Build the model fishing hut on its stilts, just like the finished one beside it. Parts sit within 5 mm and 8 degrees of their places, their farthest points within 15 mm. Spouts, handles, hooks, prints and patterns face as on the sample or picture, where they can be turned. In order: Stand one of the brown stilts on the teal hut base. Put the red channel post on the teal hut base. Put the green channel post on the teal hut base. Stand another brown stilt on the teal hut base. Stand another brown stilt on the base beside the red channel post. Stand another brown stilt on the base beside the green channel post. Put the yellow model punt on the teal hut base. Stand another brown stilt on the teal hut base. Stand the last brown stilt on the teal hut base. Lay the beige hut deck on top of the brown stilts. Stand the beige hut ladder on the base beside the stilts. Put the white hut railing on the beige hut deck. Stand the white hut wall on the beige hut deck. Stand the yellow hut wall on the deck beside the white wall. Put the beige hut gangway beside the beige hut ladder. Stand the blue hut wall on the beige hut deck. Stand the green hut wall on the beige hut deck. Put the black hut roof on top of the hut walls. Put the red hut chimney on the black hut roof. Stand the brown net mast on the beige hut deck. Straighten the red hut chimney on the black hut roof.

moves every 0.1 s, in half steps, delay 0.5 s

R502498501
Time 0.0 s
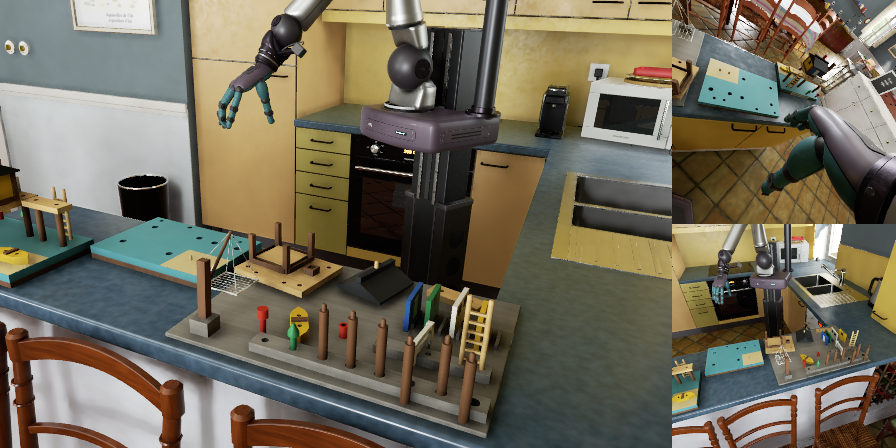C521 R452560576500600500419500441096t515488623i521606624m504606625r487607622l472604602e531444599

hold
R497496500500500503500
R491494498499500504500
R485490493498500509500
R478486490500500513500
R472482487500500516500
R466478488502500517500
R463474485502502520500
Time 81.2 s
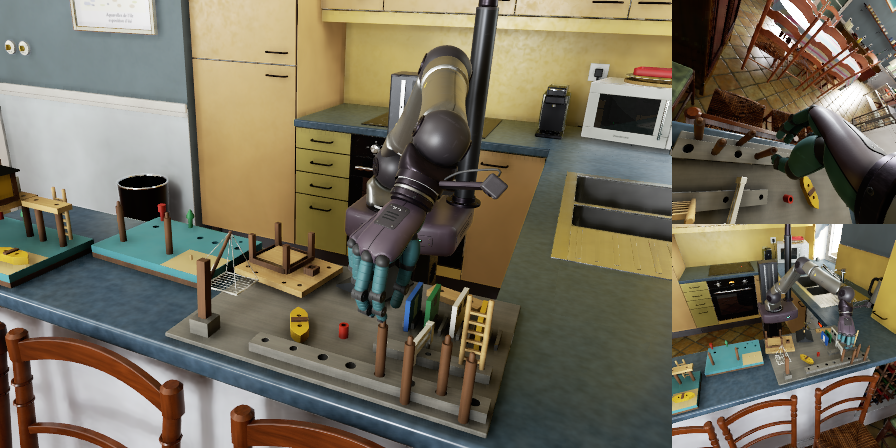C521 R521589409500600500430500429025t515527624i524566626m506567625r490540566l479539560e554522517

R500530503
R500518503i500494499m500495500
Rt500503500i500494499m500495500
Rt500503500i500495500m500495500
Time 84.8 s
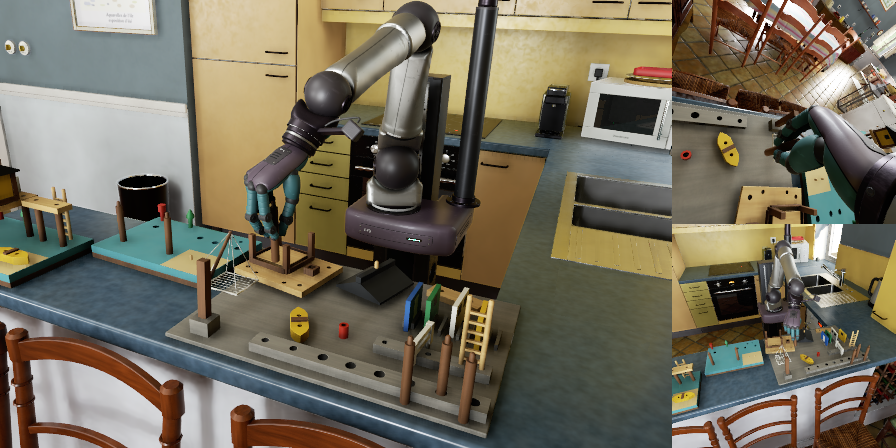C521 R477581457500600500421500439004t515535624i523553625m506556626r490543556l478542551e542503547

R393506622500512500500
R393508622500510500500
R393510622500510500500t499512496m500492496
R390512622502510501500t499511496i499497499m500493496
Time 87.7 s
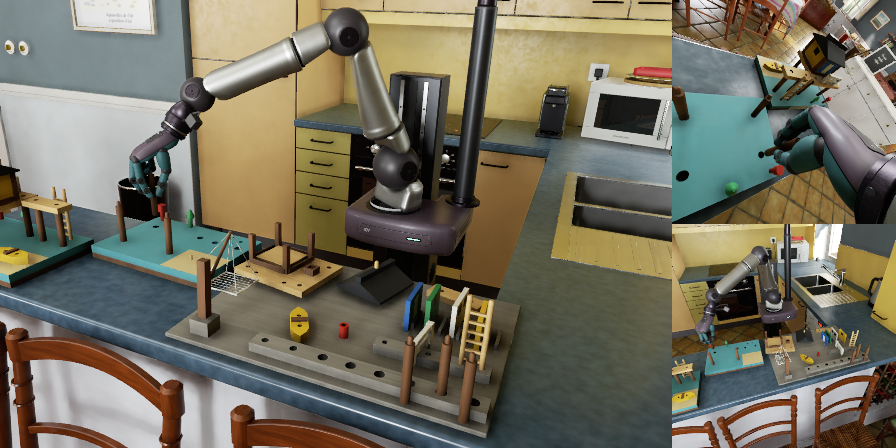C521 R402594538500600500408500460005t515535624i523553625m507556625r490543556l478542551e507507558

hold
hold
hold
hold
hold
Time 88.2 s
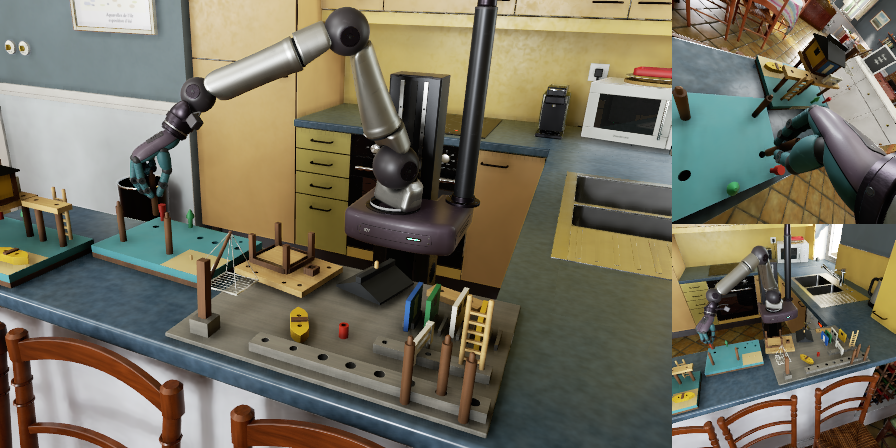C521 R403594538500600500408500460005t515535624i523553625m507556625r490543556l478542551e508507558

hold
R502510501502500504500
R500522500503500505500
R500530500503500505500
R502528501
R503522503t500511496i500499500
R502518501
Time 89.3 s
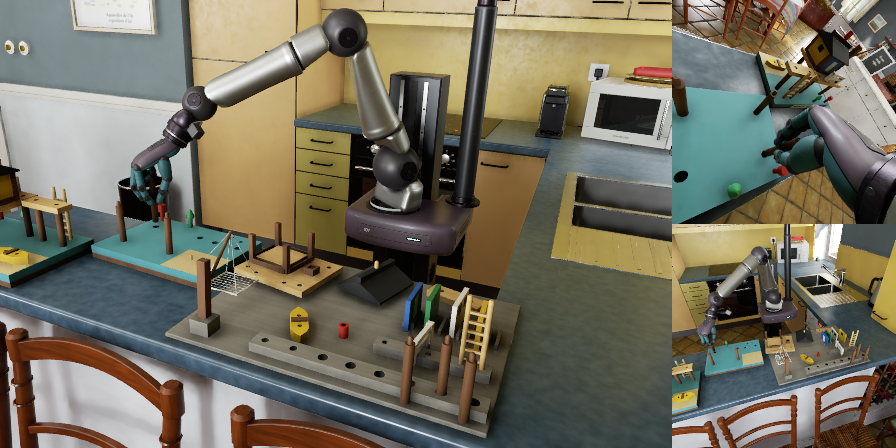C521 R402599538497600501408498460005t515535624i524553625m507556625r490543556l478542551e506508557

hold
R503506503t500512496i499497498m499490495
Rt500513496i499496498
Rt500515495i499495498m499489495
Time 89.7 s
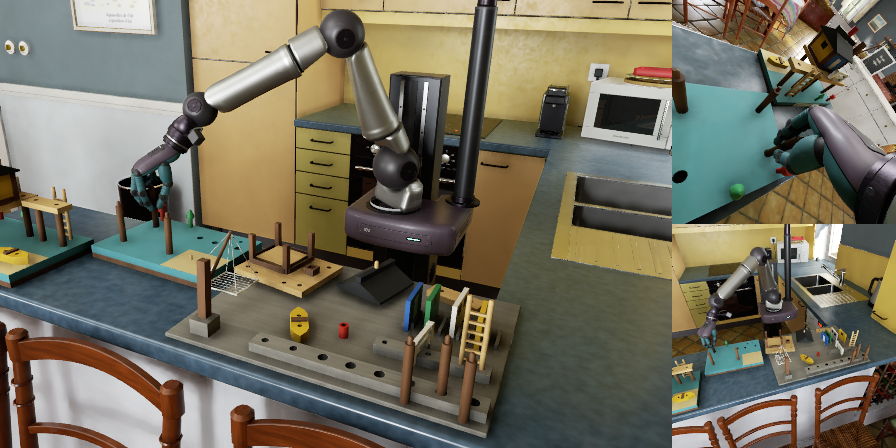C521 R402601538497600502408498460004t515535624i524554625m507556626r490543556l478542551e505508557

hold
hold
R502502501t500507498i499498500m500494498
R502498501t500499500i500501500m500499500
Rt500498500i500502500m500502500
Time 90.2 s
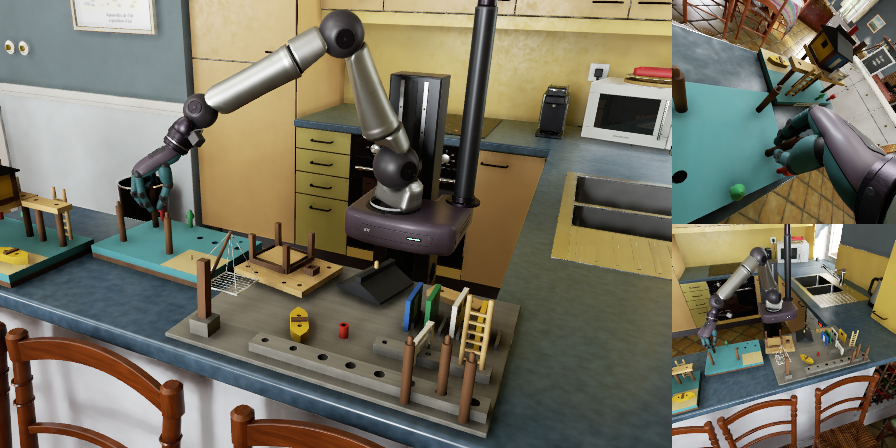C521 R402602538497600501408498460004t515536623i524553625m506556625r490543556l478542551e505508558

R504494501t500496500i500504500m500504500
R503484503i500504500
R503468503
R502450504t500501500i500504500m500503500r500499501l500499501
R502440504t500501500i500504500r500499502
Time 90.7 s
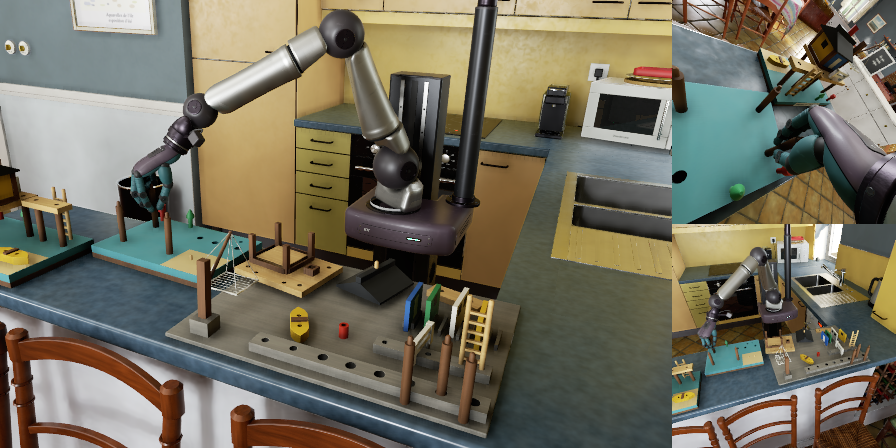C521 R402602538497600502408498460007t516534624i524554625m506557626r490543556l478542551e505508557

R502442504t500500501i500504500r500498506l501498505
R503452503t500503501i500496501m500494500r500498509l501498508
R502470504i500496501m500494500
Rt500505500i500494500m500494500
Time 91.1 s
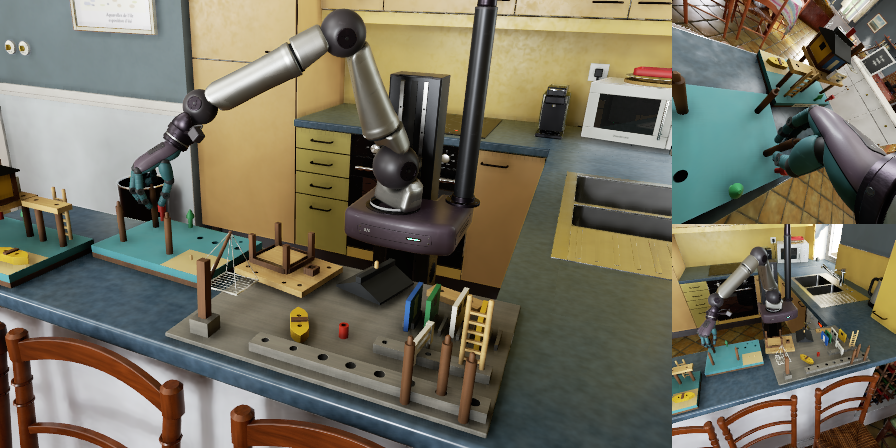C521 R403598538497600502408498460013t515531624i524558625m506561626r490543556l478542551e507507558

Rt499506500i499492499m500494500
Rm500494500
Rt500505500
R503502503t501504498i500498499m500498498
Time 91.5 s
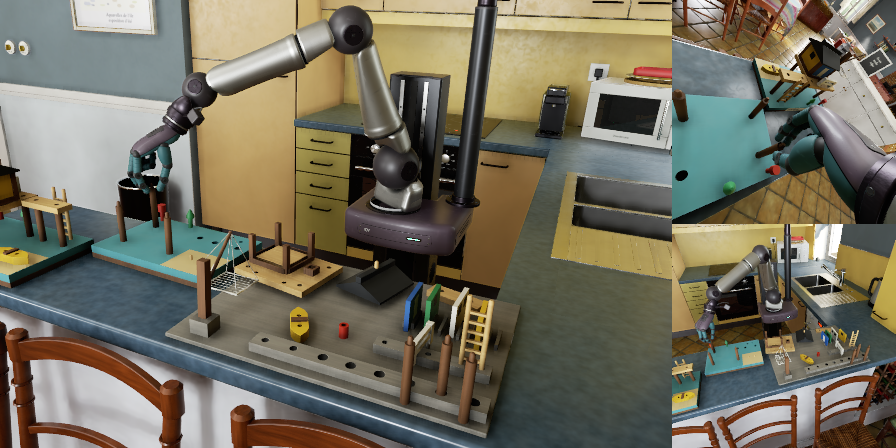C521 R403590539497600501408498460012t515533625i524560626m506560626r490540563l479539557e510506558

R503508503t501509496i499497498m500496496r500500498l500500498
R503514503t501513495i499495498m499494496r500500497
R503520503l501500497
R503524503r500500497
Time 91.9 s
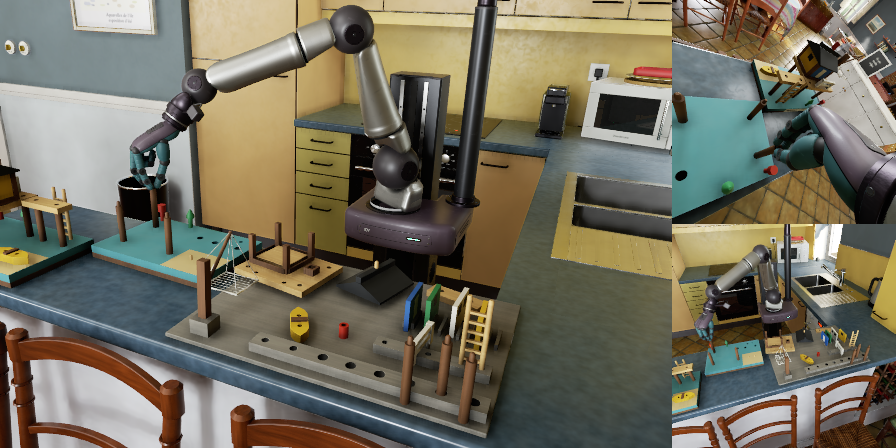C521 R403589539497600502408498460001t515537625i524553626m506554627r490540566l479539559e510506558

R505530504i498494498r500500497l501501498
R505536504l501500498
R506542505r500500497l500500498
R505546504
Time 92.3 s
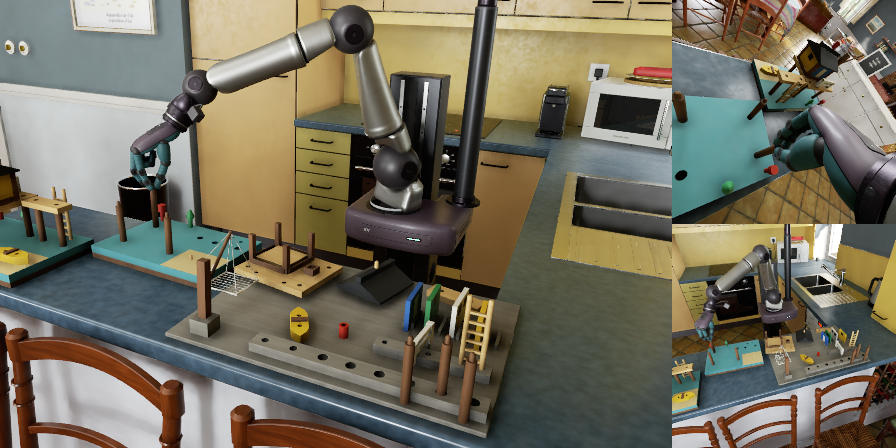C521 R403589539497600501408498460000t515539624i524553626m506552625r490540563l479539557e510506558

R506550505r500501497l500500498
R505550504
R505546504
Rr499501498l500501499
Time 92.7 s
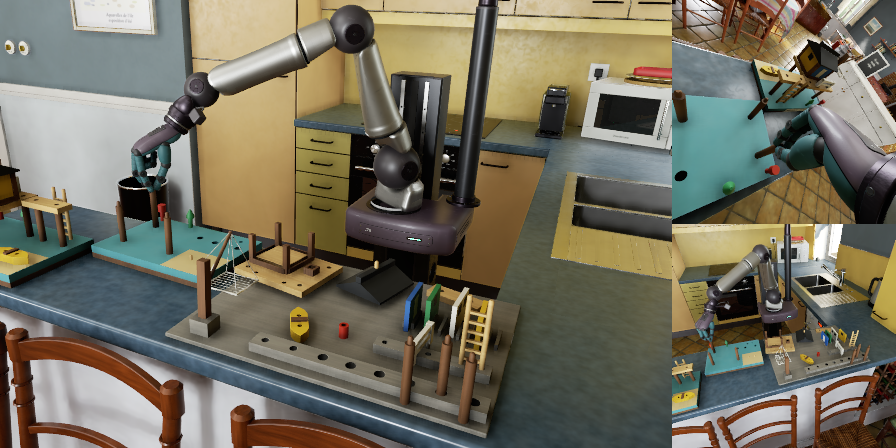C521 R403591539496600501408496460000t515540624i524553626m505550624r490540560l479540555e510506559

hold
hold
R502520501r500502499l500501499
R500504497
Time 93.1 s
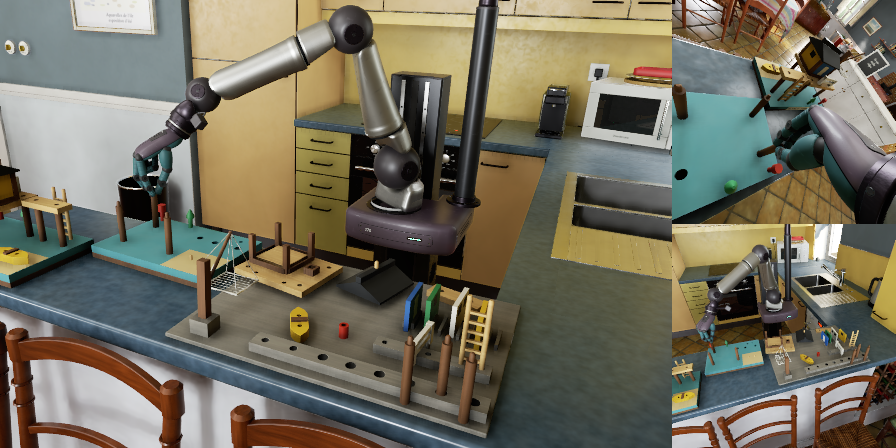C521 R403593539495600500408496460000t514540624i524552625m505550623r491541558l479540553e509506559

R498500496
hold
R500502500
hold
hold
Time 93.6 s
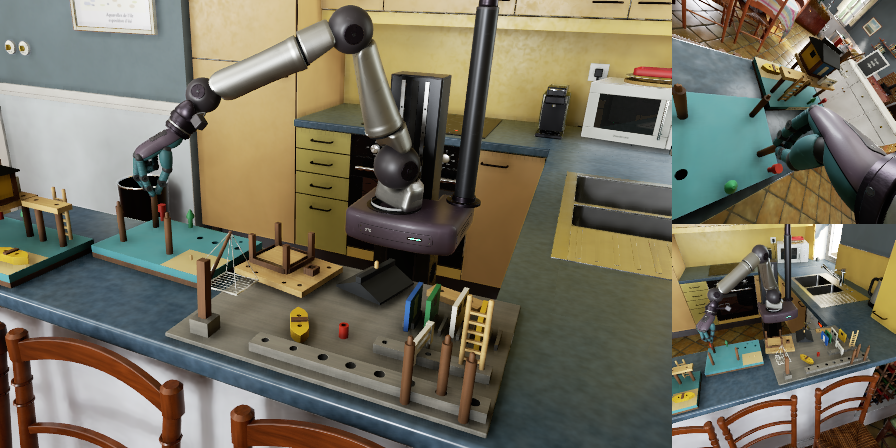C521 R403593539496600501408497460000t514540624i524552626m505550624r490543556l478541551e509506559

R503502503
R505502504
hold
R505500504i498493497
R503498503t501505498i499496498m500500499r500499502l500500501
Rt500497500i500504500m501506501r500499503l500499503
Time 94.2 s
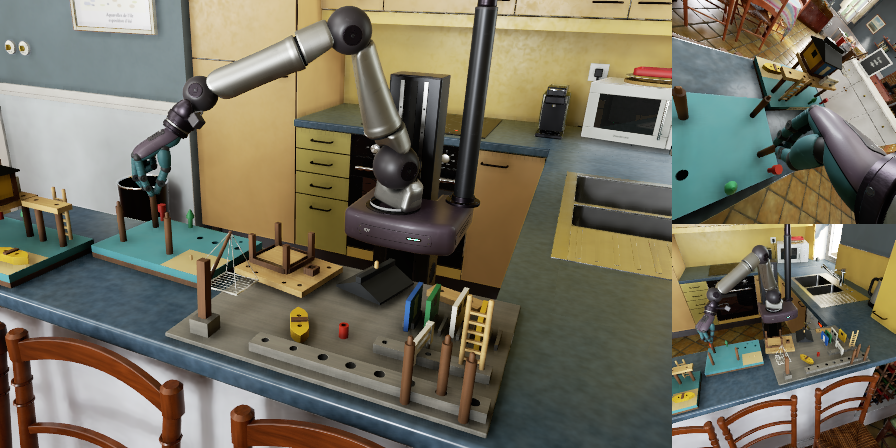C521 R403593539497600501408498460000t515541623i524553626m505550624r490543556l478541551e509506558

Rt500492501i500508500m501511501r500498508l500499505
Rt500491501i500508500m501511502r500499505l501499504
Rm501510502
Rt500497500i499502499m501507501r500500502l500500502
Ri498501499m501505501l500500502
Rm500500501r500500502
